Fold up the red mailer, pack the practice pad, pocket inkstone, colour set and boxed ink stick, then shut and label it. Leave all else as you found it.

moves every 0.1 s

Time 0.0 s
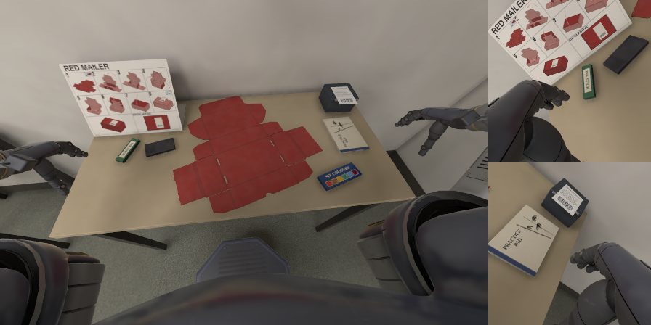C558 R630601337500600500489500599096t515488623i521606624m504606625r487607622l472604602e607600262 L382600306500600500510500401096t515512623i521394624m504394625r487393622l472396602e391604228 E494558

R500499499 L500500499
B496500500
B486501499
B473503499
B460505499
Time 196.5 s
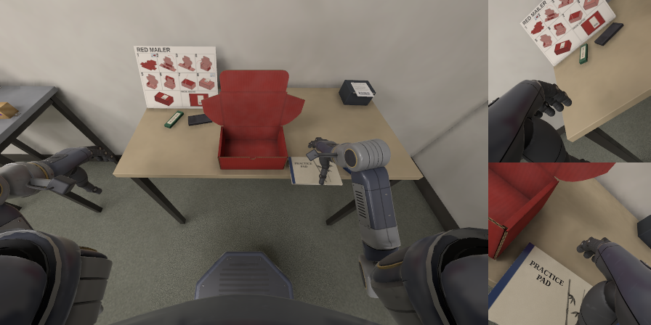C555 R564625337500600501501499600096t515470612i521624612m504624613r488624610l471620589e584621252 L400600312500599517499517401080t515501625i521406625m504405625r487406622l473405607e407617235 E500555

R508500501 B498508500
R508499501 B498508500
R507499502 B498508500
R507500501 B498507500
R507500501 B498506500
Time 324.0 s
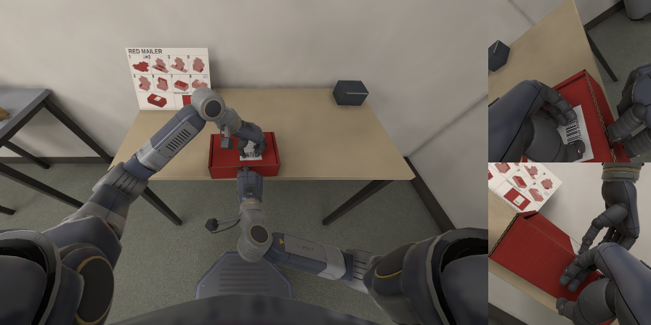C555 R498627321498581559497441581015t515532624i524562626m507562625r490540566l478539560e575624254 L505613340498600500402498478029t515476624i521432625m504432625r487430622l472428609e421595301 E500555

R500499499
R499499498 Lt500500501
R499499498
Li500497501m500497502
Li501496501
Lm500496502
L500505500t500506500i501490501m500490502r500495500l500494500
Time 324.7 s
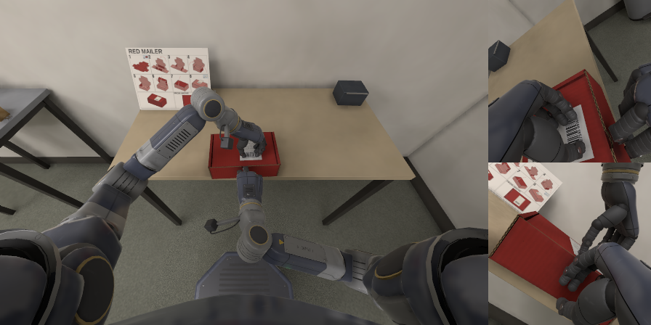C555 R498626321498581559497441581015t515532624i524562626m507562625r490540566l478539560e574624254 L505613340499600500402499478029t515476625i521432625m504432625r487430622l472428609e421595301 E500555

L500502499500500501500t500514500i500479500m500479501r500487500l500488500
L500498499500500500500t500522499i500467498m500468499r500479500l500479499
L499493499499500501500t500526500i500460495m500466499r501481501l500478495
R500499501 L492486498t500524498i500476496m501463494r500475500l500481493
R500499505 L477478497i500494499m500487499l501492496
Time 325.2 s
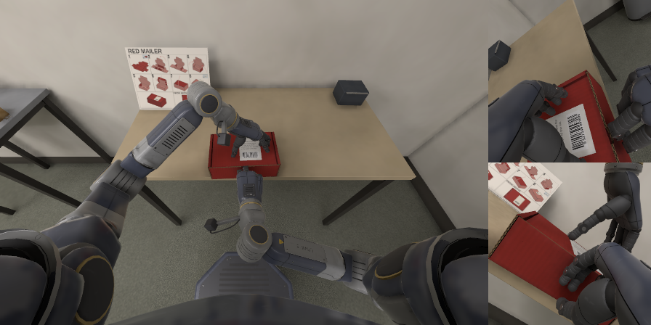C555 R498626321498581559497441581015t515532624i524562626m507561625r490540566l478539560e574624254 L501609339498600499402497478096t515508624i521388622m504386623r488399623l473401605e420594301 E500555

R499500509 L464477495501498500500i500505502m500500501r500489499l499493496
R499500513m500502500 L457482492501493500500m499509503l499497498e472500485
R499500515 L456489489501489499500i500502501e471506477
R500500515m500504501 L456494488501485499500l500499500e473512470
R500500515m500505502 L456498487502482499500m500501500l501501501e477516465
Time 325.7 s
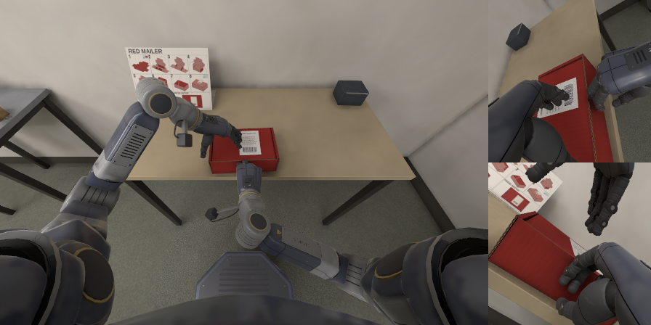C555 R498626328498581559497441581014t515532624i524562626m506559624r490540566l478539560e571626251 L478602334499600502408500460096t515512623i521394624m504393625r488393622l472396602e406596291 E500555

R500500515m500506502 L456499487502482499500l501500500e480517463
R500500512m500506502 L456499487502482498500e483516462
R500500506m500506502 L456499487502482498500l500499499
Rm500506502 L457499486502482499500l499498499
R501499500 L457499486502482499500
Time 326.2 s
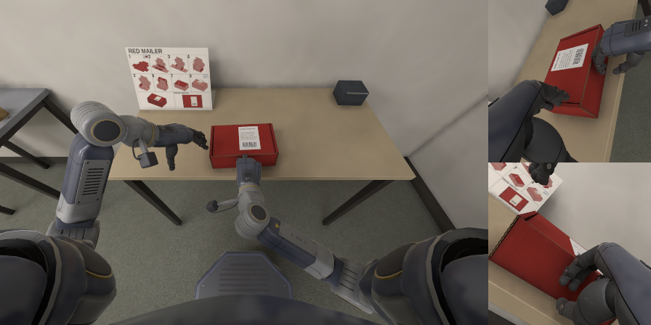C555 R498626333498581559497441581016t515532624i524562626m506564626r490540566l478539560e567627248 L454601328502600506428506431096t515512623i521394624m504393625r488393622l473397603e398605269 E500555

L457499487502482499500
L457499487502482499500
L457499487502482499500
Rm500502500 L457498487502482499500e505509469
Rm500501500 L457498486502481499500e506508471
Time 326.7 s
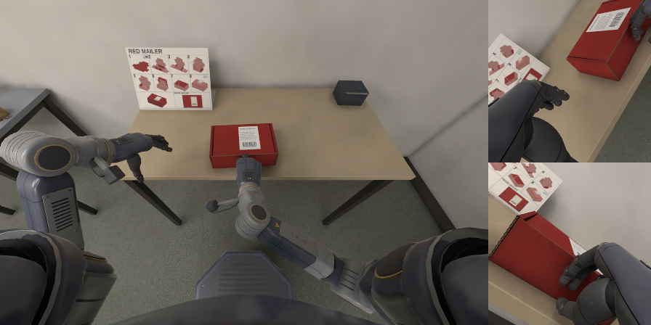C555 R498626333498581559497441581016t515532624i524562626m506564626r490540566l478539560e567627248 L430601321502599511456511411096t515512623i521394624m504393625r488393622l472395602e400613250 E500555

L456499486502481499500e508508475
L457499487502482498500e509508479
Rm500500501 L457498487502482498500e509506482
L457499487502482499500e509505484
L457499487502482499500e508504486
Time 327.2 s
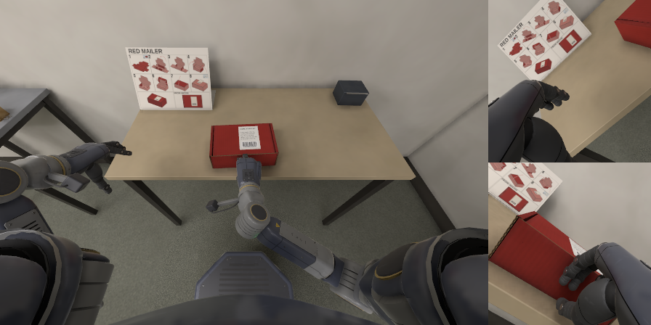C555 R498626333498581559497441581016t515532624i524562626m506564626r490540566l478539560e567627248 L406601315501599516490516402096t515512623i521394624m504393625r488393622l472395602e405617239 E500555

Rm500500499 L464499488502485499500
Rm500499499 L481499493501492500500
hold
hold
L502499499500500500500
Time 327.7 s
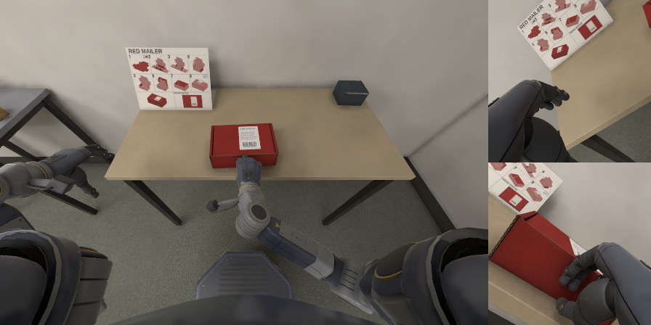C555 R498626333498581559497441581016t515532624i524562626m506563625r490540566l478539560e567627248 L398601312500598517500517402096t515512623i521394624m504393625r488393622l472395602e407617236 E500555

hold
L501499499
L502499499
R501499499
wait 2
R511487486t500497500i500502499m500502500
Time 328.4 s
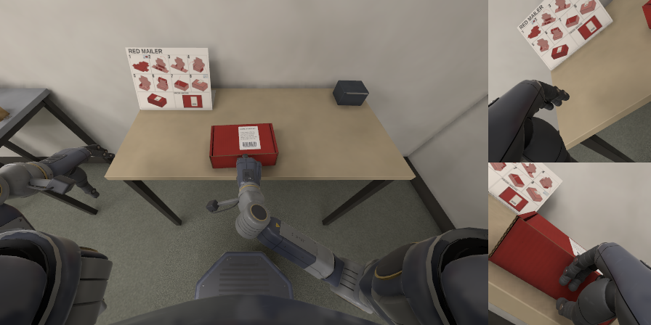C555 R498626333498581559497441581016t515532624i524562626m506563625r490540566l478539560e567627248 L399600312500598517500517402096t515512623i521394624m504393625r488393622l472395602e407618236 E500555

R524476475499500500500t500489500i500511499m500510500
R537475486496500500500t500481500i500519500m500519500e535487512
R545478502494501500500t500475500i500525500m500524500e531488502
R549478510494501500500t500473500i500526500m500526500e528488498
R549478512493501500500t500475499i500523500m500526500e525488495
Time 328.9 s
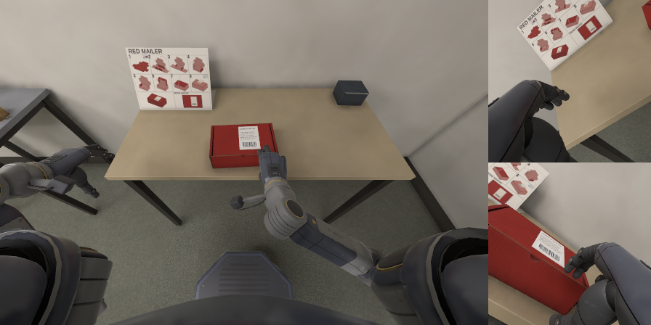C555 R517614329498585553497447585068t515506625i524589626m506589626r490540566l479539560e585620253 L399600312500598517500517402096t515512623i521394624m504393625r488393622l472395602e407617236 E500555

R549479513493501500500t500482498e522488495
R549479512494500499500e522487496
R549481508494500499500i500503499e524486496
R548483504493501500500e526482493
R548486499493501500500e526481486
